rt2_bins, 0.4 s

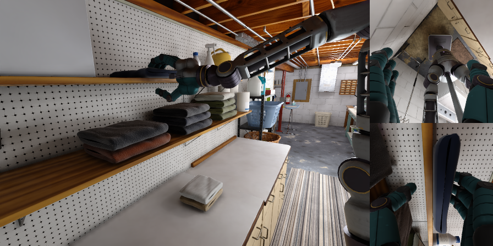R 681 -650 1716, 71 -70 0, 0 0 100, 85, tips 0 -58 232, 37 55 235, 0 55 235, -37 55 235. L 408 196 1710, 0 0 -100, 0 -100 0, 202, tips 0 120 232, 37 -117 234, 0 -117 234, -37 -117 234. Camera 682 224 1687, -13 -97 -21, -99 14 -3

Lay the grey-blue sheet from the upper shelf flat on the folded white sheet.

0 112 144 138 129 128 129 158 128 131 127 128 126 128 128 126 128 128 126 128 128 128 128 128 128 128 0 128 128 128 128 128 128 128 128 128 128 128 128
